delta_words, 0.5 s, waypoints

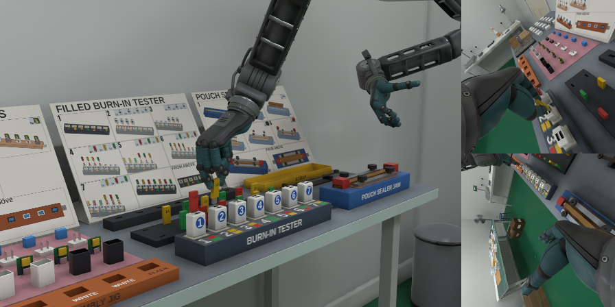R 451 134 1482, 58 -2 -81, -59 68 -43, 96, tips 15 -12 123, 21 106 124, 4 106 125, -13 107 122. L -30 255 1087, 1 100 0, 75 0 66, 4, tips 19 -34 124, 15 -61 125, 6 -45 63, -10 -43 56. Base. Camera 391, 0 18 98, 100 0 0

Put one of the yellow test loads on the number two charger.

R right 0t500500500i500500500m500500500r500500500 L left 1 up 1 away 2 ccw 4 tipleft 1 close 4t499488496i502514495m500500500r500500500 B500500500
